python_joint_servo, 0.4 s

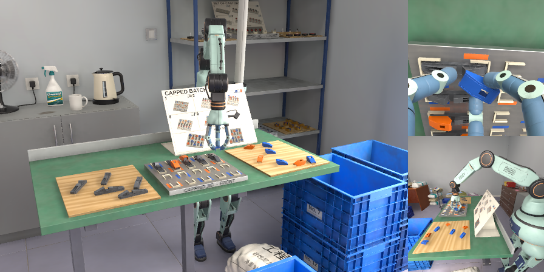R joints 23 54 70 2 47 1, 586 -253 87, 6 -3 -100, 90 -42 7, 32, tips 0 -34 147, 17 9 147, -17 9 148. Torso joints 311. Base. Camera 1990 -950 603, -87 39 -29, 42 91 -1
arm.servo_j([0.398, 0.935, 1.230, 0.038, 0.828, 0.018])
arm.gripper.move(0.032)
arm.move_thumb(0.000, -0.034, 0.147)
arm.move_index(0.017, 0.009, 0.147)
arm.move_middle(-0.017, 0.009, 0.148)
torso.move(0.311)
base.move(0.000, 0.000, 0.000)

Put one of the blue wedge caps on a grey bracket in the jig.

arm.servo_j([0.574, 1.017, 1.073, 0.079, 0.911, -0.385])
arm.gripper.move(0.017)
arm.move_index(0.010, 0.008, 0.145)
arm.move_middle(-0.011, 0.009, 0.146)
